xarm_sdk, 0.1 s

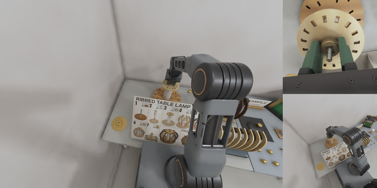R 565 63 199, 20 -2 -98, -10 -99 0, 31. Base. Camera 14 179 737, 61 10 -79, 17 -99 0
arm.set_servo_cartesian([564.8, 63.5, 199.2, 179.8, -11.6, -5.9])
arm.set_gripper_position(278)
base.move(0.0, 0.0, 0.0)

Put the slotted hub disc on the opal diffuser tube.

arm.set_servo_cartesian([564.8, 63.5, 198.3, 179.8, -11.5, -5.9])
arm.set_gripper_position(396)
